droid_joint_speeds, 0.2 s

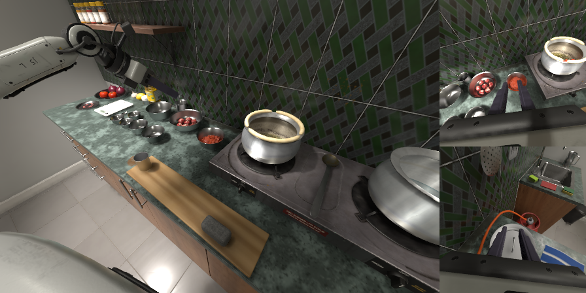R joints 90 63 -89 62 -135 83 82, 534 -718 214, 11 -70 -71, -99 -16 1, 34. L joints 115 77 -100 92 -78 56 -9, 595 414 329, 69 -28 -67, -37 -93 0, 27. Torso joints 399. Base. Head 23 40. Camera 148 33 548, 70 30 -64, 39 -92 0

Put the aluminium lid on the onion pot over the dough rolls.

[-0.49, 0.05, -0.04, -0.31, 0.05, -0.59, 0.19, 0.74, 0.00, 0.00, 0.00, 0.00, 0.00, 0.00, 0.00, 0.79, 0.000, 0.000, 0.000, 0.00, 0.00, 0.00]
